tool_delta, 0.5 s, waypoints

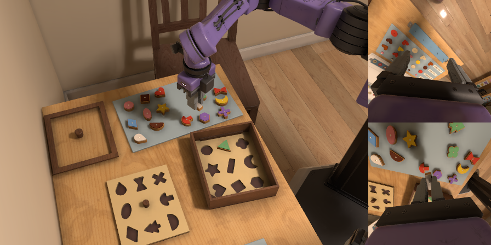R 31 798 680, 0 100 1, 68 0 73, 14. L 319 666 187, 0 100 0, 80 0 -59, 94. Base. Camera 1694, 0 80 61, 100 0 0

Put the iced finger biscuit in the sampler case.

R393470500500499568496 L500500500 B500500500
